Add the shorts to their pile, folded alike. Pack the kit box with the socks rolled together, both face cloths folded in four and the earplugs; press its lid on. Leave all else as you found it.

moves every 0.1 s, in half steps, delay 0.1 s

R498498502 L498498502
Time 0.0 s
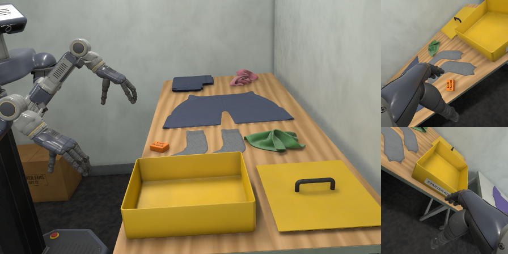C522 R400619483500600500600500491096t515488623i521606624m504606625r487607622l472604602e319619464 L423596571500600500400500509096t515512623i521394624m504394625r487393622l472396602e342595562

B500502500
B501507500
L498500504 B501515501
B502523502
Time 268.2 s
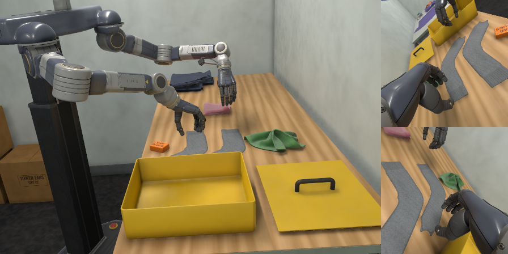C522 R489623551504600502587496549043t515518624i521576626m504576625r487577622l472579609e416552478 L527623627500600495498504600044t515482624i521424626m504424625r488423622l473421609e460576686

hold
R498518498 L500518498
R500538494 L502536494
R500550492 L504548492
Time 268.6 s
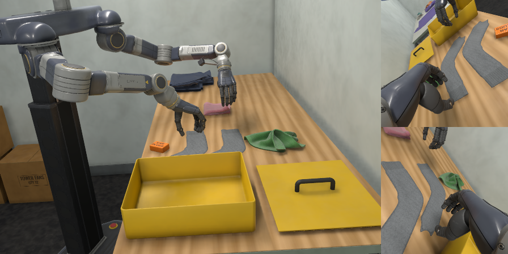C522 R489624551504600502587496549043t515518624i521576626m504576625r487577622l472579609e416553478 L528624627500600495498505600044t515482624i521424626m504424625r488423622l473421609e460577685

R502552492 L504552492
R500554494500502500500e502532508 L504554492
R500554494e502528508 L504556494500502500500
R500556492e500530508 L504554494
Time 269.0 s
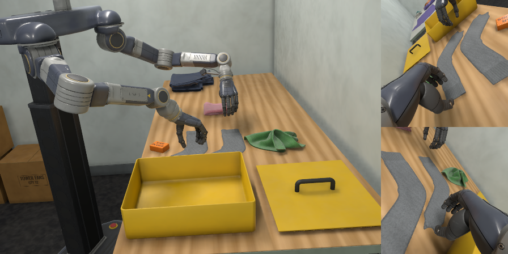C522 R490636549503600502587496548043t515518624i521576626m504576625r487577622l472579609e416561479 L529636626500600495498505600044t515482624i521424626m504424625r488423622l473421609e460582681

R500554494 L504552492
R500550494 L502548492502500498500
R500542494 L502542494
R498532498500502500500 L502532498e509502483
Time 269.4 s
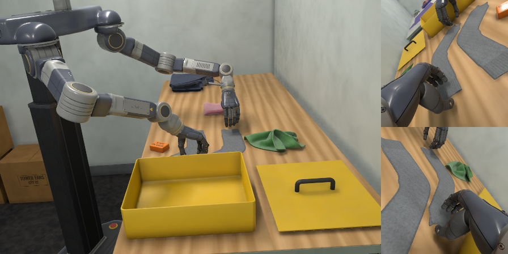C522 R490648548503600502588496548043t515518624i521576626m504576625r487577622l472579609e416568481 L530648624500600496499504600044t515482624i521424626m504424625r488423622l473421609e462586676

R498524500 L498524500
R498516500 L498516500
R498512498 L498510498
R498506500 L498504500
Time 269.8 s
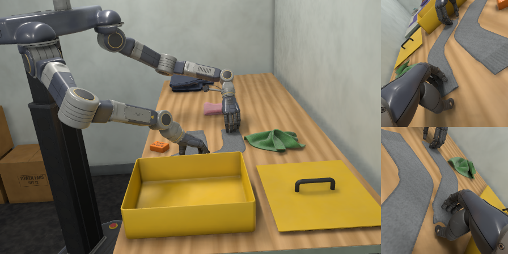C522 R490654547503600502588496547043t515518624i521576626m504576625r487577622l472579609e416572482 L531654624500600496499504600044t515482624i521424626m504424625r488423622l473421609e462587674

R498504500i500499500r500497500l500497500 L498504500i500501500r500503500l500503500
R500504500t500505500i500496500m500498500r500493500l500493500 L498504498t500495500i500503500m500501500r500506500l500506500
R502504500t501510499i500494499m500497500 L498504496t500490499i500506499m500503499
R502504500500500498500t501516497i500491498m500495499r500496500 L498504494498500500500t501484497i500508498m500504499
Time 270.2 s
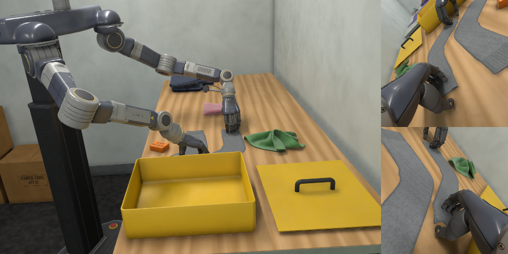C522 R490654548503600502588496547043t515517624i521575626m504575625r487574622l472575609e416572482 L531654624500600496499504600043t515483624i521425626m504424625r488426622l473425609e463587673

R502504502502500498500t501514498r500497500l501497500 L498504494t501487498i500506499m500504500r500503500l500502500
R502504502t501513497i500493499m500495499r500496500l500496500 L498504494t501489498i500506499m500504500r500503500l500503500
R502502502t500509498i500494499m500495499r500496500l500496500 L498502496t500491498i500506499m500505499r500504500l500504500
R500500502500500498500t500507498i500494499m500495500r500496500l500496500 L496502496t500493498i500506499r500504500l500504500
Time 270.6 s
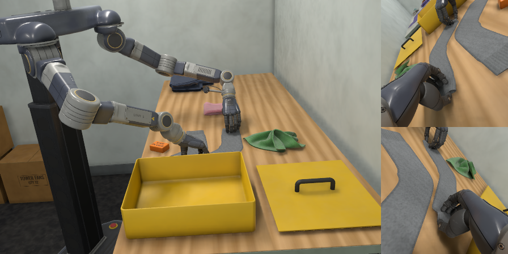C522 R491655548504600502588495548019t516533622i521566624m504570624r487568622l472570609e416573483 L531655623500600495499505600021t516468622i521433624m505429624r488431622l473429609e463587673

R500500502t500504499i500495499m500496500r500497500l500497500 L498500496498500500500t500494499i500506500m500504500r500504500l500504500
R500500502t500503500i500496500r500497500l500497500 L498500498i500504500
R500500502t500503500i500497500m500497500r500497500l500497500 L496500498t500497500i500504500m500503501r500503500l500503500
R502500502t500503500i500497500m500497500r500497500l500497500 L496500498t500497499i500504499m500504500r500503500l500504500
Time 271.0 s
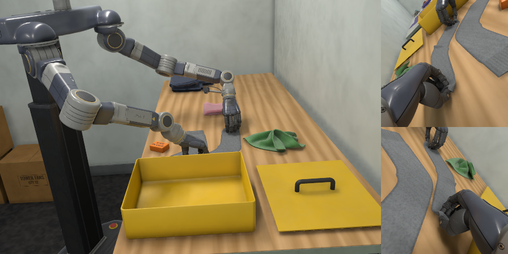C522 R492655548505600502588494548007t516540620i521560623m504565624r487564622l472565609e416573483 L531655622500600494499506600008t516460620i521439624m505434624r488436622l473433609e463587672

R502500502502500498500t500504499i500496499m500497500r500497500l500497500 L498502496500500500500t500497499i500504499r500504500l500504500
Rt500504499i500496499m500497500r500497500l500497500 L498502496498500500500t500497499i500504499m500503499l500503500
R500500500i500496499r500497500l500497500 L498500496t500497500m500502500r500502500l500502500
R502500502500500498500t500505499i500495499m500498500 L498500496498500500500r500502500
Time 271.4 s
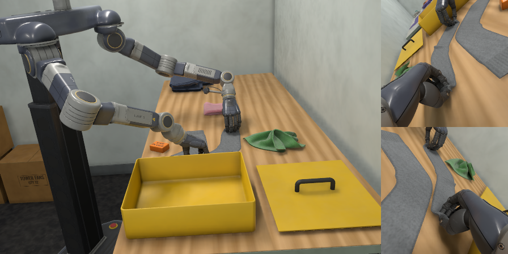C522 R493655549506600503588493548003t516541621i521558623m504561624r487560622l472562609e416574483 L531655621500600493499507600002t516458620i521442623m505439623r488440622l472438609e463588672

R502500502m500498500r500498500 L498500496t500496499i500503499m500502500l500502500
R502500502502500498500t500506498i499495499m500498500l501499500 L498500496498500500500t500495499i500504500r500502500
R502500502502500498500t500507498i499494499m500497500r500498500l501498500 L498500496496500500500l500502500
R500500502502500496500 L498500496i500505499m500501500r500502500
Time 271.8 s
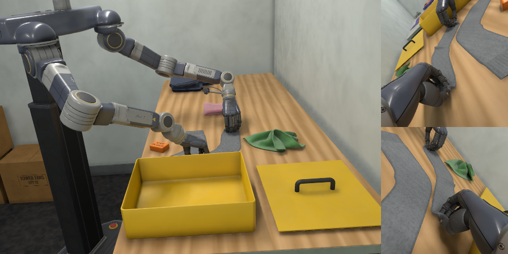C522 R494655549507600504588492548002t516542621i521558624m504559624r487557622l472559609e416574484 L531655620500600492499508600000t516457621i521443623m505441623r488442622l472440609e463588671

R500502502502500496500t501508497i500493498r500498500l500498500 L496500494496500500500t500494498i500505499m500502501r500502500l500502500
Rt501509497i500492498m500497500r500498500l500498500 Lt500493497m500502500r500502500
R500502500502500498500 Li499506498m500502500l500502500
Rr500498500l500498500 Lt501492497r500502500
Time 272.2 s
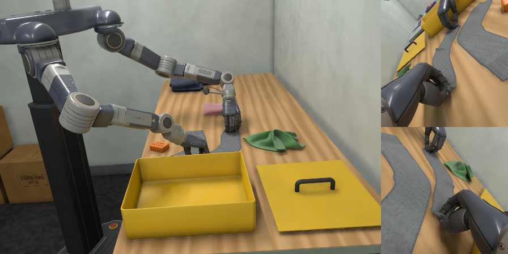C522 R494655550509599505587489548001t516541622i521557625m504557624r487555622l473557609e415576484 L531655619500599489499511599000t516457621i521444624m505443624r488444622l472442609e463588671

Rt501511496i500492497m500497499l500498500 Lm500502500
Rr500498500 Li500506498l500501500
Ri499491497
Li500507498
Lt501492497
Ri500491497l500499500 Lm500502499r500501500l500501500
R498502498 Lt501491497
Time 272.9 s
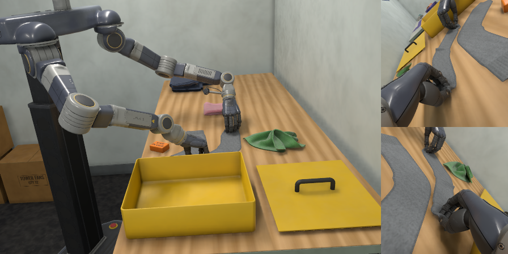C522 R494655550510599506587488547000t516541622i521556625m504555624r487552622l473554609e415576484 L531655619500599489499511599000t516457622i521444624m505444624r488447622l472445609e463588671

Rt501512496 L498502500
Li499507498
Rm501497499r500499500
Ri499490497
R500492500 L500492498m500502500r500501500l500501500
R502478502498500502500m500497499l500499500 L500478498t501490496i500508497
R504466502t501513495r500499500e516466495 L500464498
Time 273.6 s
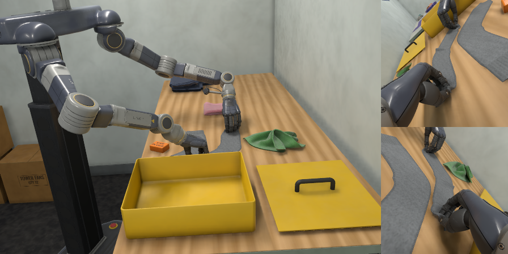C522 R494654550510599506587488548000t516541623i521557626m505555624r487551622l473553609e415576483 L531654619500599489499511599000t515457622i521444625m505445624r488447622l472445609e463588671

R500460502i500489496 L498458500502500500500
R498458500498500502500m500497499 L496456498
R498456500 L498454496502500500500e507478514
R498456500 L496454494502500500500
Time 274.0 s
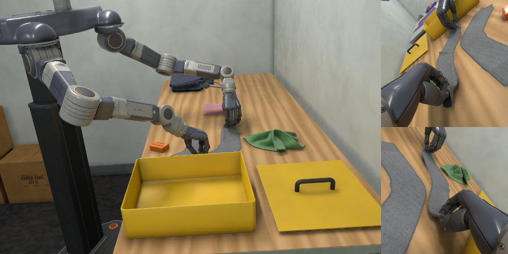C522 R495646550509600504588490547000t516541623i521556626m504554624r487550622l472552609e417569482 L531646619500600490499510599000t516457622i521444625m505445624r488448622l472446609e463586674

R496456498500498502500 L494454492502498500500
R494452494500494502500l500499500 L489452491502498500500
R489450489498494502500 L483450489502496500500
R483454487498494502500e493452486 L477452487
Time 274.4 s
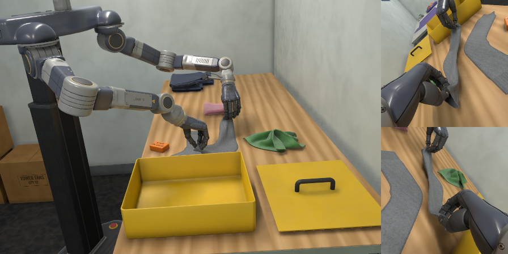C522 R495636549507600504587492549000t516541623i522556626m504554625r487550622l472552609e418561480 L530636618500600492498508600000t516457622i521444625m505445624r488448622l472446609e463583678

R479458485500494500500e487456485 L473458486502496500500
R477466483500494500500 L471466486
R475474483 L469474486
R471480486 L467480486
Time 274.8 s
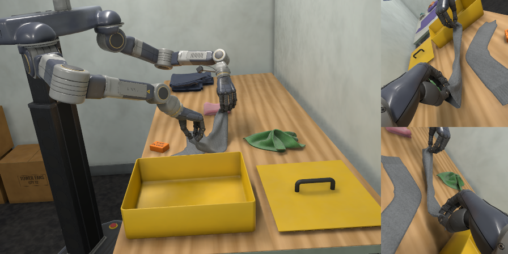C522 R491627546506600504584493553000t516541623i522556626m504554624r487550622l472552609e415552476 L525627615500600493495507600000t516457622i521444625m505445624r488448622l472446609e460581682

R465484486 L463484486e489496515
R463488484 L461488486
R461492484 L461490488
R471494490 L471494492
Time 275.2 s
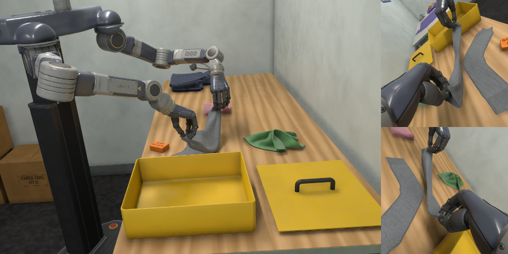C522 R485624543506600504584493553000t517541623i522556626m504554624r487550622l472552609e408549472 L518624612500600493495507600000t516457622i521444625m505445624r488448622l472446609e457581686

hold
L496500498
hold
R498500500 L498500500
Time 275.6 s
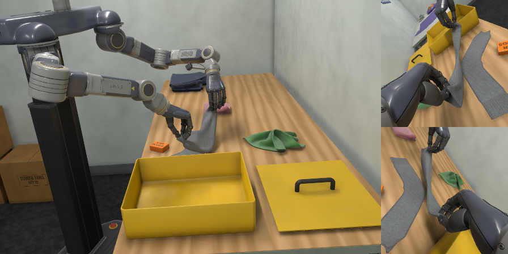C522 R481623541506600504584493553000t517541623i522556626m504554624r487550622l472552609e405549471 L514623610500600493495507600000t516457622i521444625m505445624r488448622l472446609e455582687

hold
hold
R494498500
hold
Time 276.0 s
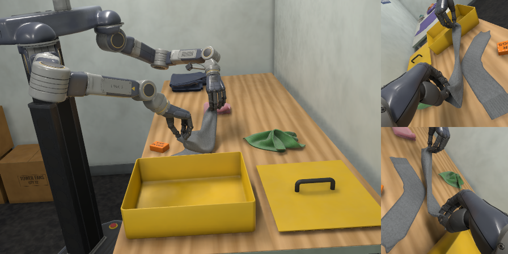C522 R481623541506600504584493553000t517541623i522556626m504554624r487550622l472552609e405549471 L514623610500600493495507600000t516457622i521444625m505445624r488448622l472446609e455582687

R498500498
R498500498
hold
hold
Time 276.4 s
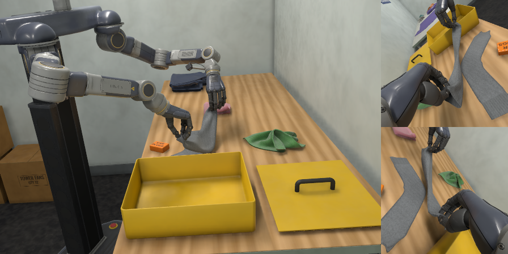C522 R481623541506600504584493553000t517541623i522556626m504554624r487550622l472552609e405549471 L514623610500600493495507600000t516457622i521444625m505445624r488448622l472446609e455582687

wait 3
R498512500 L498510500
R498524500 L498524500
R492528504 L492528502
R484524509 L484524507
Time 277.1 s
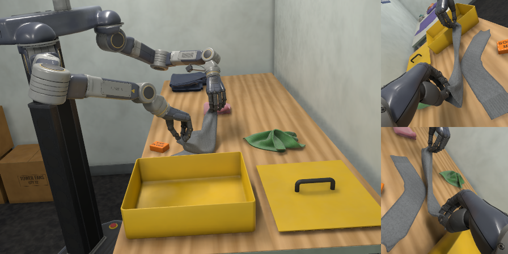C522 R481626541506600504584493553000t517541623i522556626m504554624r487550622l472552609e405551471 L514626610500600493495507600000t516457622i521444625m505445624r488448622l472446609e455583686

R475524511 L475522511
R467524514e490524499 L467522514
R467524516 L467524514
R469526514 L471526514e473510512
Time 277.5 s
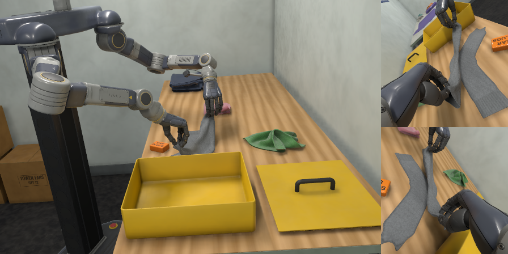C522 R476631543506600504584493553000t517541623i522556626m504554624r487550622l472552609e403557471 L510631613500600493495507600000t516457622i521444625m505445624r488448622l472446609e449587688

R471528512 L471528512
R471528514 L471528514
R471528516 L471528514
R471528514 L471526514
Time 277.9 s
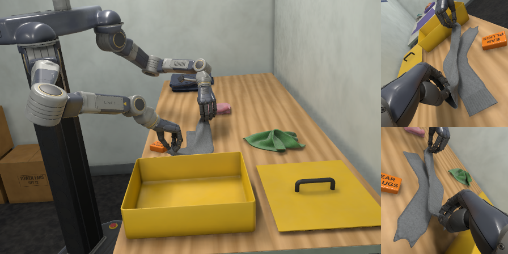C522 R470638546506600504584493553000t517541623i522556626m504554624r487550622l472552609e399565471 L503638616500600493495507600000t516457622i521444625m505445624r488448622l472446609e443590690

R471526514 L469526512
R471526514 L471526514
R471528512 L473526514
R473528512 L473526512
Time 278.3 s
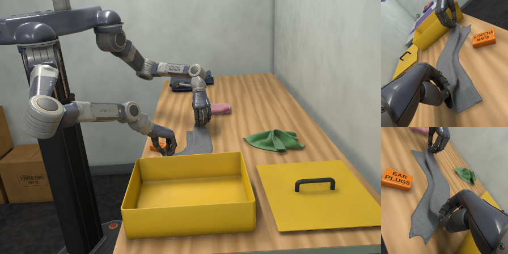C522 R464644549506600504584493553000t517541623i522556626m504554624r487550622l472552609e394574472 L497644619500600493495507600000t516457622i521444625m505445624r488448622l472446609e435594691

R477526511 L477526509
R479526509 L480526509e482506503
R482526507 L482526507
R486524507 L484522507
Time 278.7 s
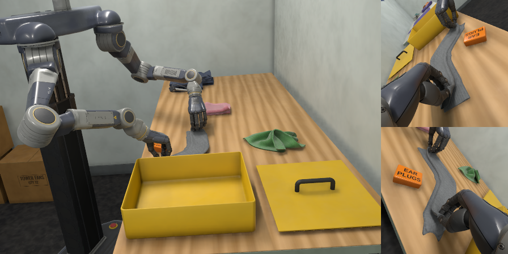C522 R459650552506600504584493553000t517541623i522556626m504554624r487550622l472552609e389581474 L492650621500600493495507600000t516457622i521444625m505445624r488448622l472446609e429597691

R490514505 L490514505
hold
hold
hold
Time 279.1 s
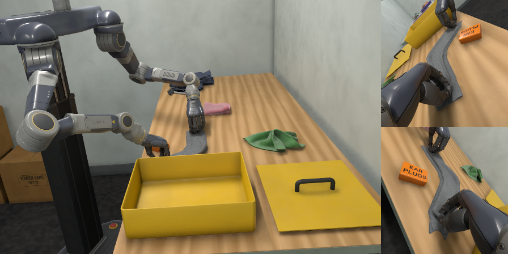C522 R457653553506600504584493553000t517541623i522556626m504554624r487550622l472552609e387584475 L491653622500600493495507600000t516457622i521444625m505445624r488448622l472446609e427598691

hold
hold
R500500500 L498498498
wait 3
R496498498t500511496i499490496l500501500 L498498502t501492497
R494498496t499504499i499496498m500501500r500504500l500505500 L498498506t500499500i499503499m500498500r500496500l500496500
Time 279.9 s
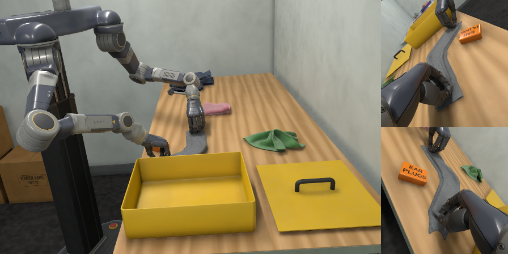C522 R457653552506600504584493553000t517541623i522556626m504554624r487550622l472552609e387584475 L491653622500600493495507600000t516457622i521444625m505445624r488448622l472446609e427598691

R492498496t499495501i499502499m500505501r500508500l500507500 L498498508t500507502i500498500m499495501r500493500l500494500
R492498496t499492502i500503500m500506501r500508499l500508500 L498498506t499511502i500494500m499493501r500491500l500491500
R494498496t499488501i500507500m500508500r500509500l500507500 L498498506t500513502i500492500m500494501r500492500l501493500
R494498496t499493500i500504500m500504500r500505500l500506500 L496498506t500507501i500495501l500495500
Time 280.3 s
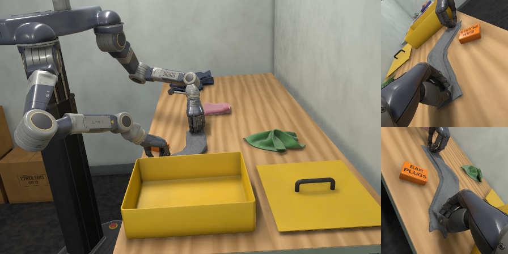C522 R456653552506600504584493553005t516538624i521558625m504558625r487557622l472558609e386583474 L491653623500600493495507600007t515463623i521442625m504441625r488441622l472440609e427598691

R492498498t500493500i500506500m500506500r500507500l500508500 L496496506t500506500i500495500m500495500r500494500l500494500
R492498498t500497500i500503500m500503500l500505500 L498496506i500497500
R494498496t500494500i500506500m500506500r500507500l500507500 L498498506t500505500i500495500m500494500r500494500l500494500
R494498496t500497500i500504500m500503500r500504500l500504500 L498498506r500497500
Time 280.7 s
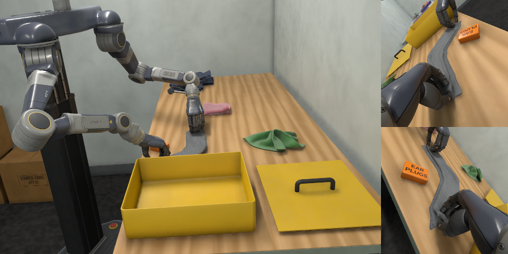C522 R455653551506600504584493553021t515528624i521565625m504565625r487565621l472567609e385583474 L490653624500600493495507600022t515472624i521435625m504435625r488434622l472432609e426597691

R492498496t500494500i500506500m500506500r500506500l500506500 L498498506t500506500i500494500m500495500r500495500l500494500
R492498496t500497500m500503500r500503500 L498498506t500504500i500496500l500496500
R494498496t500494500i500506500m500506500r500506500l500506500 L498498506t500506500i500494500m500494500r500494500l500494500
R494498496t500496500i500503500m500503500r500503500l500503500 L498496506i500497500m500496500r500496500l500497500
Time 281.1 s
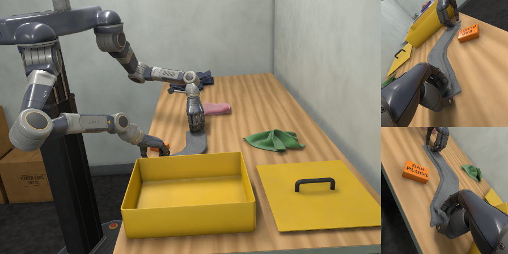C522 R454653550506600504584493553033t515523624i521571625m504571625r487572621l472574609e383582473 L490652625500600493495507600034t515478624i521429625m504429625r488428622l472426610e425597692

R494498496t500493500i500506500m500506500r500506500l500506500 L496496506t500506500i500494500m500494500r500494500l500495500
R494494496t500496500i500503500m500503500r500503500l500503500 L496494506t500504500i500497500m500497500r500497500
R494482498t500496500i500503500m500504500r500504500l500503500 L498474504t500503500i500497500m500497500r500497500l500497500
R496472500i500502500l500502500 L500452502t500502500
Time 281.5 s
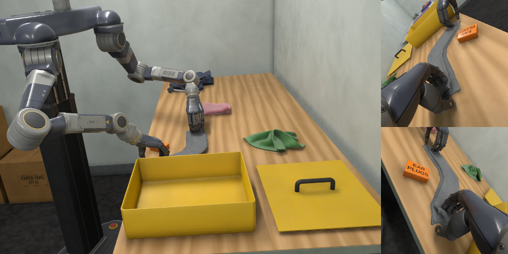C522 R453652549506600504584493553045t515517624i521577625m504577625r487577622l472580609e382581473 L490652627500600493495507600046t515484624i521423625m504422625r488422622l472420610e425597692

R498466500 L498444500e509476516
R498466500m500501500 L496444500i500499500m500499500r500499500l500499500e511476515
R498466500 L498442500e511478513
R498468500 L498446500e511482511
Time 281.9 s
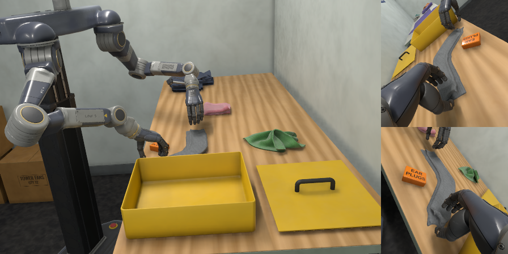C522 R453645549506600504584493553049t515515624i521579625m504579625r487579622l472581609e383577471 L490641627500600493495507600049t515485624i521422625m504421625r488421622l472419610e426592695

R498480500 L498466498e508488508
hold
hold
hold
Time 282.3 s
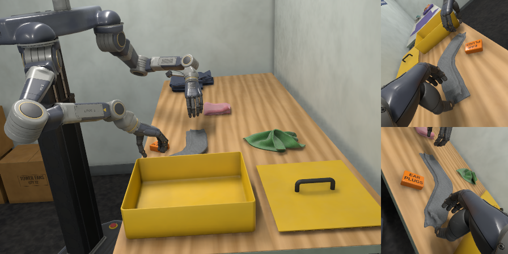C522 R453641549506600504584493553049t515515624i521579625m504579625r487579621l472581609e384574470 L490633627500600493495507600049t515485624i521421625m504421625r488420622l472418610e427590697

R498512500
R498524498
R498530498
R498530498
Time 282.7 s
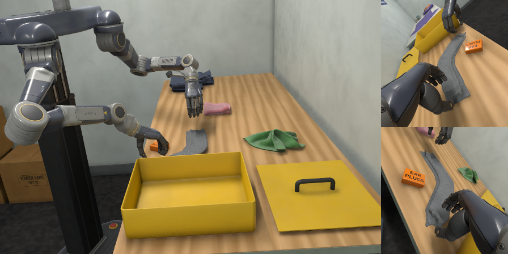C522 R453644549506600504584493553049t515515624i521579625m504579625r487579621l472581609e383576471 L490633627500600493495507600049t515485624i521421625m504421625r488420622l472418610e427590697

R496530498502500498500
R498528498
R498526498
R498522498
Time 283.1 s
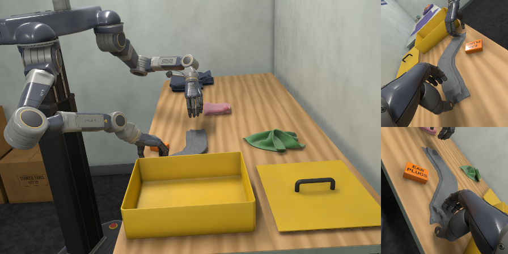C522 R453651549507600505584492553049t515515624i521579625m504579625r487579621l472581609e381580472 L490633627500600493495507600049t515485624i521421625m504421625r488420622l472418610e427590697

R498516500
R498510500
R498506500
R498506498t501501500r500497500l500498500
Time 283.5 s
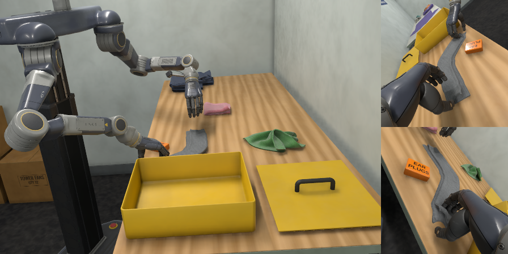C522 R453654549507600505584491553049t514515624i521579625m504579625r487579621l472581609e381582473 L490633627500600493495507600049t515485624i521421625m504421625r488420622l472418610e427590697

R500506500t501505500i500497500m500499500r500494500l500494500
R502506500t501510499i500495499m500497499
R502506502502500498500t501515498i500493499m500496499
R504506502t501511499i500496500m500497500r500498500l500498500
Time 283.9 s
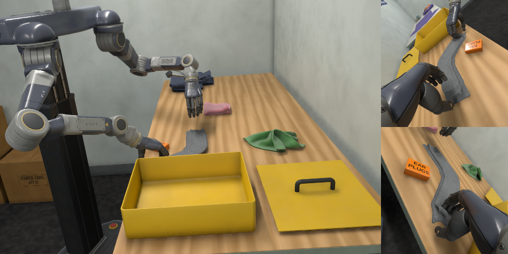C522 R453654549507600504584492553043t515518624i521575625m504577625r487574622l472576609e381582473 L490633627500600493495507600049t515485624i521421625m504421625r488420622l472418610e427590697

R502504502t501510499i500495500m500496500r500497500l500497500
R502502502502500496500t500504500r500496500l500496500
R502504504t501507499i500495499m500496500r500496500l500496500
R502502502t500504500m500497500r500496500l500496500
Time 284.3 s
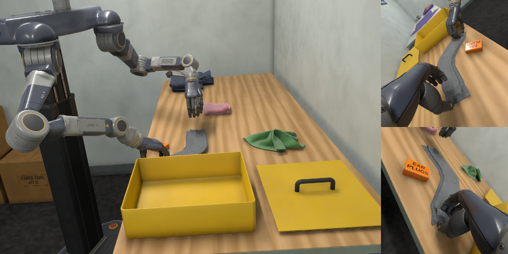C522 R454654550509599506584490554028t515528623i521570625m504573624r487570622l472572609e381583474 L490633627500600493495507600049t515485624i521421625m504421625r488420622l472418610e427590697

R502502502502500498500t501506499i500496500m500496500r500497500
R502502502t500502500r500497500l501497500
R502502502502500496500t500505499i500496500m500497500r500497500l501497500
Rt500502500r500497500l500497500
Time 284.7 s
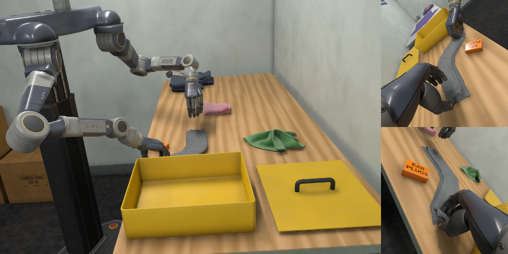C522 R455654550510599507584488554018t516534622i521565624m504568624r487566622l472568609e381584474 L490633627500600493495507600049t515485624i521421625m504421625r488420622l472418610e427590697

R500502502502500496500t500505499i500497499m500497500r500497500l500497500
R502502502t500505499i500496499m500497500
R502500502502500496500t500505499m500497500r500498500l500498500
R502500502504500496500i500497500r500498500l500498500
